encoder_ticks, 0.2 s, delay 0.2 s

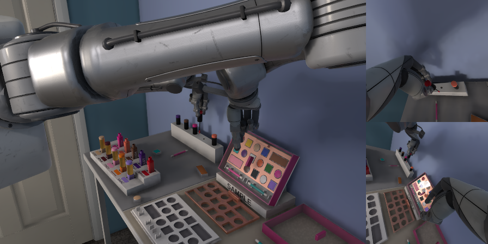R joints 86 86 -93 122 -110 41 -137, 525 -260 250, -1 0 -100, 92 39 -1, 14, tips 15 30 134, 16 72 136, 7 47 80, -11 43 71. L joints 55 23 -53 89 21 -94 77, 737 66 179, 1 0 -100, -96 -29 -1, 11, tips 16 -38 134, 26 -66 135, 6 -64 135, -11 -43 66. Torso joints 791. Camera -79 -683 614, 64 66 -39, 71 -71 -3
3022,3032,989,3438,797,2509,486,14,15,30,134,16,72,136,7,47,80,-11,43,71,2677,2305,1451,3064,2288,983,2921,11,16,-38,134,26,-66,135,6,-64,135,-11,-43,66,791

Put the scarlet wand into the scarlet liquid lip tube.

3021,3030,989,3436,796,2509,486,13,15,29,134,16,71,136,7,47,80,-11,43,71,2634,2303,1444,3263,2260,743,3077,0,17,-53,129,24,-57,132,6,-57,132,-11,-45,61,792
